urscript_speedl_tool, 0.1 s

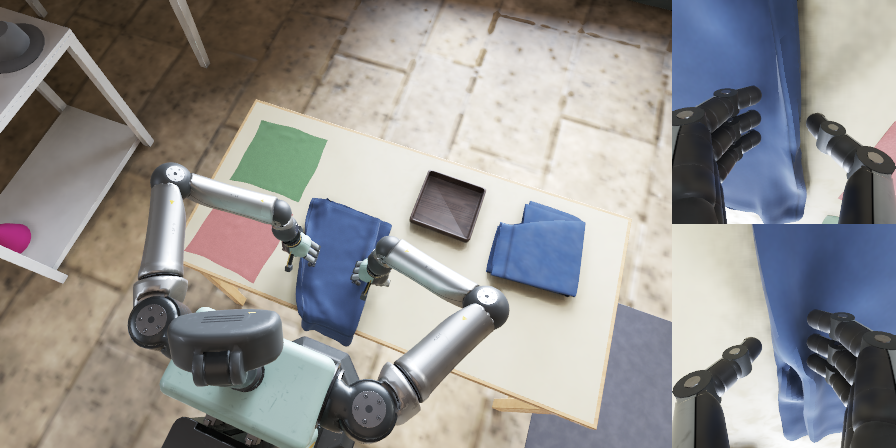R 59 1403 373, -11 99 4, -93 -12 34, 41, tips 0 -30 145, 23 29 147, 0 29 147, -23 29 147. L -158 1405 459, 13 99 -4, -95 14 28, 41, tips 0 30 145, 23 -28 146, 0 -29 146, -23 -29 147. Base. Camera 1443, -3 93 38, 100 3 0

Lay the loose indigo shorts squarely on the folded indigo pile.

speedl(in_tool([-0.001, 0.002, 0.015, 0.00, 0.00, 0.00]), a=5) # right
rq_move(172) # right
set_thumb([0.000, 0.000, 0.000]) # right
set_index([0.000, 0.000, 0.000]) # right
set_middle([0.000, 0.000, 0.000]) # right
set_ring([0.000, 0.000, 0.000]) # right
speedl(in_tool([-0.001, 0.004, 0.012, 0.00, 0.00, 0.00]), a=5) # left
rq_move(173) # left
set_thumb([0.000, 0.000, 0.000]) # left
set_index([0.000, 0.000, 0.000]) # left
set_middle([0.000, 0.000, 0.000]) # left
set_ring([0.000, 0.000, 0.000]) # left
set_base([0.000, 0.000, 0.00])
